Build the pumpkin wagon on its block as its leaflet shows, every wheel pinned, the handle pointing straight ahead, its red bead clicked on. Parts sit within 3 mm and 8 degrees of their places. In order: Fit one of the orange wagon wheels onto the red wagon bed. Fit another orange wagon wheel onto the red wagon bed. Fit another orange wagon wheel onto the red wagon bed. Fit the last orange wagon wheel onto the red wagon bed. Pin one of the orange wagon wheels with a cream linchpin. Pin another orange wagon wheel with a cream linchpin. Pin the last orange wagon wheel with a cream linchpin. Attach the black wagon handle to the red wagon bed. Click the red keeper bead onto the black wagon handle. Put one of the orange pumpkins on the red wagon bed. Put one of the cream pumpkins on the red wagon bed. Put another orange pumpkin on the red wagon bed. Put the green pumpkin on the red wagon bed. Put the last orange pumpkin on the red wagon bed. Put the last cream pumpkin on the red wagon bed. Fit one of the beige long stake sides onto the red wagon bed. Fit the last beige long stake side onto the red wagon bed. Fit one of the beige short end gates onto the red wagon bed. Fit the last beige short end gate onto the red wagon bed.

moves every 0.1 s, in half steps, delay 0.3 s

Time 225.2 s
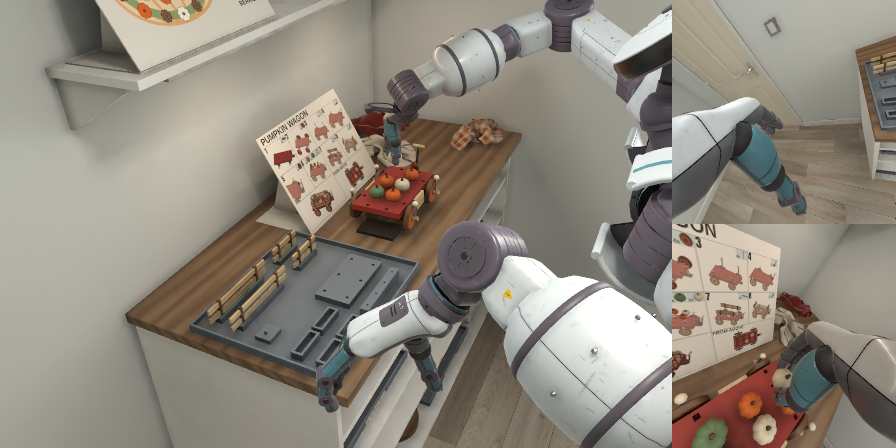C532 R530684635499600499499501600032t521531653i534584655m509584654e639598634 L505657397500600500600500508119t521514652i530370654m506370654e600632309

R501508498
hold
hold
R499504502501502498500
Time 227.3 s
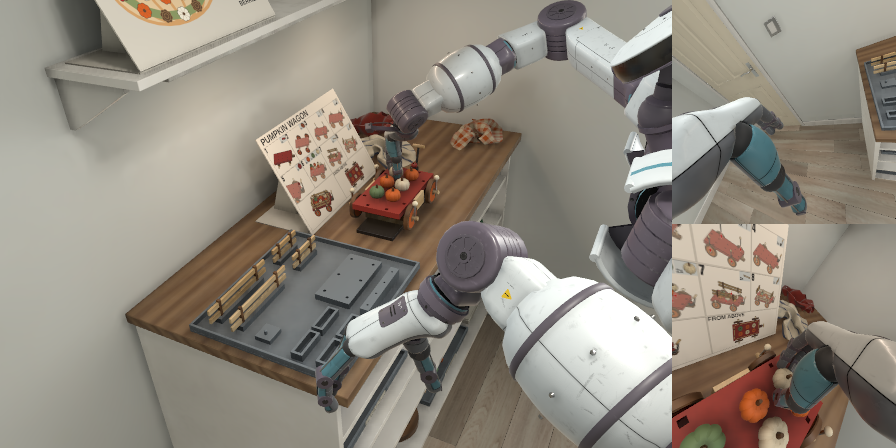C532 R531696637501600501499499600036t521529653i534585654m509586654e637603635 L505657396500600500600500508119t521514652i530370654m506370654e600632310

R500482500t500495500
R499464497t500503500i500497500m500497500
R492450489t501509500i500491500m500492500
R484446478498498499500t500512500i500488500m500489500e488474492
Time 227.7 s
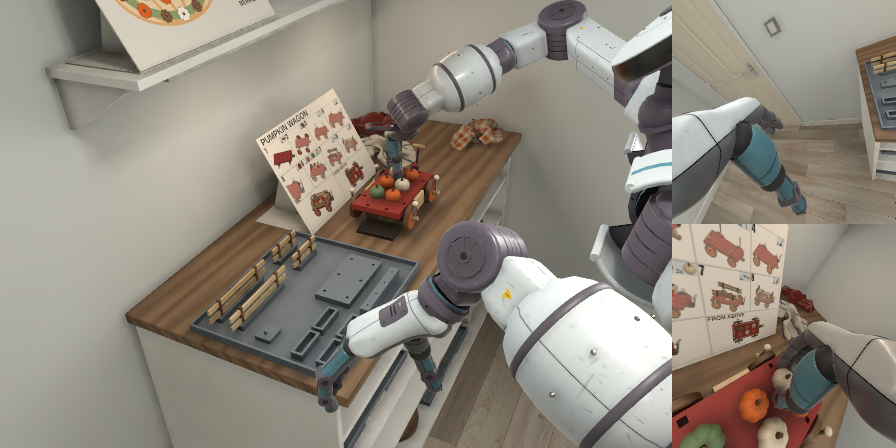C532 R531695637501600501499499600043t521526653i534589654m509589654e637603635 L505657396500600500600500508119t521514652i530370654m506370654e600632310

R467452459500492500500t500501500i499500500m500499500e475470487
R452464440500486500500t500504499i499499499m500498499e459476484
R443486423500480500500t500499500i500498500m500498500e445490481
R435492417500476500500t500503500m500495500e439492478
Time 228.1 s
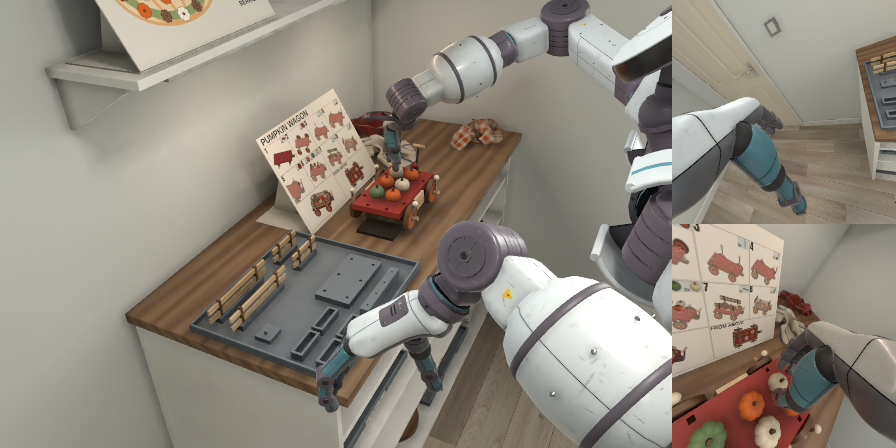C532 R530686634501600500499500600031t521532653i534582655m509584655e637600634 L505657397500600500600500508119t521514652i530370654m506370654e600632309

R432500414500474500500t500503500i500497500m500496500e436496476
R432504414500472500500t500504500i500497500e435498474 Le500504500
R434510414499472502500t500500501i500501500m500501500e436500472
R435516413497474501500t500503499i500498499m500498499e437502470
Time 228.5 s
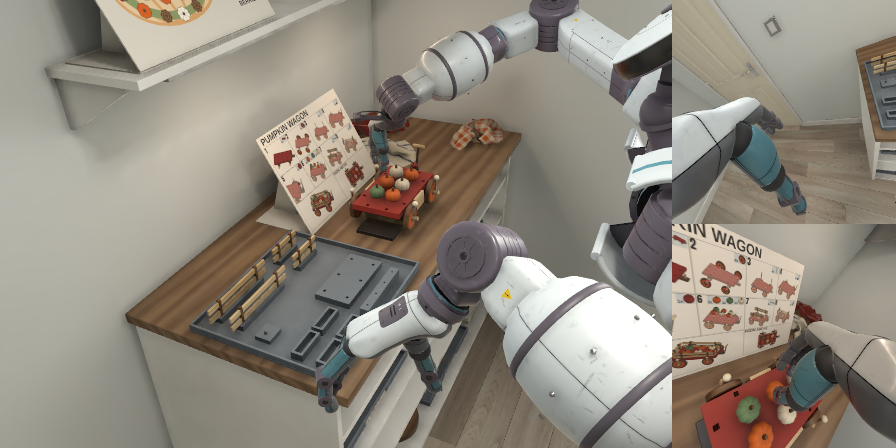C532 R518681620501600501485499599027t521534653i534580655m509580654e627596630 L505657396500600500600500508119t521514652i530370654m506370654e600631309

R433510412499474502500t500501500i500499500m500499500e437502470
R435514413499472502500t500502500i500500501m500500501e437508465
R434516414499472502500t500506499i500499500m500499500e439506465
R434518414499474502500t500500501i500499500m500500501e437510461
